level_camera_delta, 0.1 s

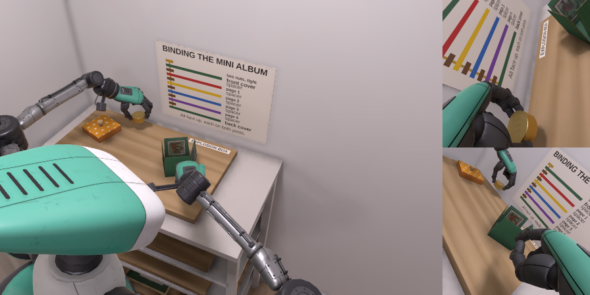R -83 803 730, -4 97 25, -13 -25 96, 0, tips 32 78 94, 29 110 122, 6 40 64, -10 38 59, -22 38 54. L -277 835 1109, 9 97 24, -97 14 -18, 41, tips 16 -16 124, 24 -71 126, 6 -71 125, -9 -40 57, -21 -41 51. Base. Camera 925, 2 66 75, 100 -2 0

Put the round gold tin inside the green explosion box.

R500500500t500500500i500500500m500500500r500500500l500500500 L513463484500501500485t501482497i499509498m500509498r499499499l500500500 B500500500
